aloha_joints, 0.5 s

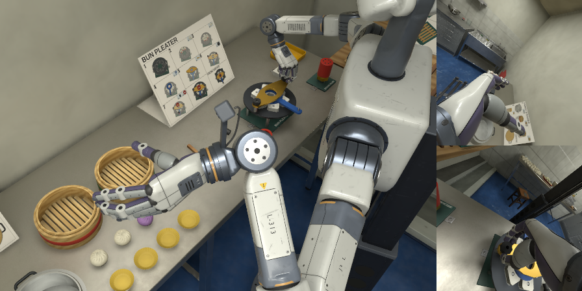R joints 20 66 -34 67 85 -107 -161, 333 -563 134, 0 0 -100, -88 48 0, 26, tips 15 24 125, 24 64 126, 6 65 125, -10 40 66, -21 39 59. L joints -2 74 46 140 36 -96 135, 439 474 667, 98 -4 -22, -3 -100 4, 96, tips 15 12 123, 21 -106 124, 4 -106 125, -13 -107 122, -28 -104 102. Torso joints 887. Base. Camera 158 839 1220, 20 -64 -74, -94 -35 4
[-0.027, 1.292, 0.797, 2.443, 0.625, -1.676, 2.351, 1.00, 0.015, 0.012, 0.123, 0.021, -0.106, 0.124, 0.004, -0.106, 0.125, -0.013, -0.107, 0.122, -0.028, -0.104, 0.102, 0.357, 1.159, -0.588, 1.168, 1.488, -1.861, -2.814, 0.27, 0.015, 0.024, 0.125, 0.024, 0.064, 0.126, 0.006, 0.065, 0.125, -0.010, 0.040, 0.066, -0.021, 0.039, 0.059, 0.887, 0.000, 0.000, 0.000]

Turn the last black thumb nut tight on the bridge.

[-0.028, 1.289, 0.797, 2.443, 0.623, -1.675, 2.350, 1.00, 0.015, 0.012, 0.123, 0.021, -0.106, 0.124, 0.004, -0.106, 0.125, -0.013, -0.107, 0.122, -0.028, -0.104, 0.102, -0.038, 1.269, -0.290, 1.150, 2.006, -1.456, -2.127, 0.08, 0.016, 0.038, 0.122, 0.023, 0.057, 0.124, 0.006, 0.059, 0.124, -0.010, 0.040, 0.063, -0.021, 0.039, 0.056, 0.888, 0.000, 0.000, 0.000]
